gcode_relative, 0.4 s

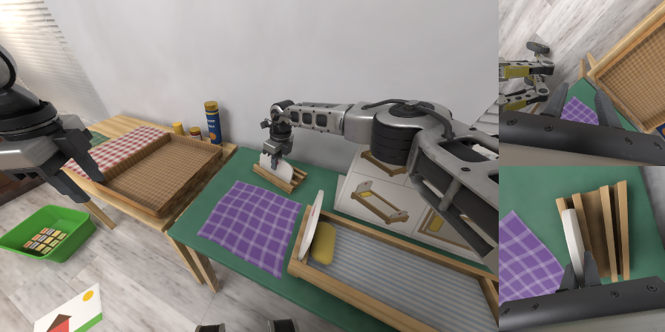R 593 -132 72, 1 0 -100, 68 -73 0, 10. L 361 294 241, 0 0 -100, 100 8 0, 45. Base. Camera 124 -5 482, 75 -4 -66, -6 -100 0

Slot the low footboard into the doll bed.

T1 G91 G1 X-28.3 Y-23.7 Z47.2 A-0.1 B0.1 C-4.7 S0.1
